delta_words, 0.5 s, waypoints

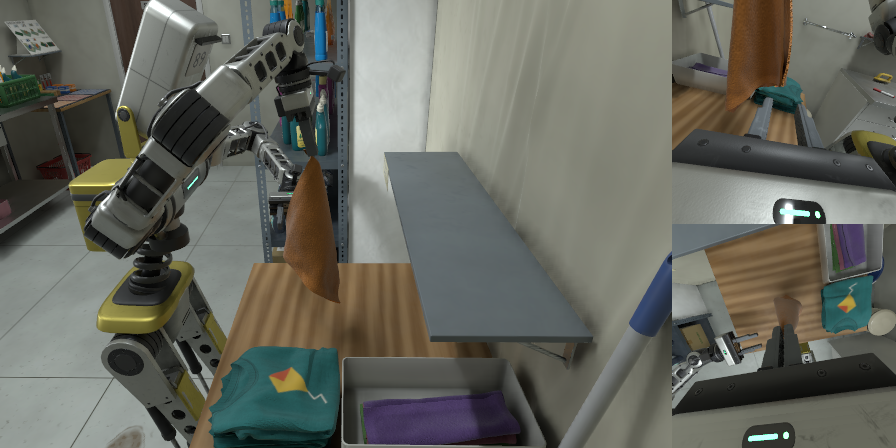R -51 265 868, 21 98 -1, -2 0 -100, 4. L -123 497 997, 3 14 -99, -100 0 -3, 32. Base. Camera 1559, 0 45 89, 100 1 0

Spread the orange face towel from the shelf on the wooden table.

R right 0 tipaway 0 close 4 L right 1 up 2 near 18 close 3 B500500500
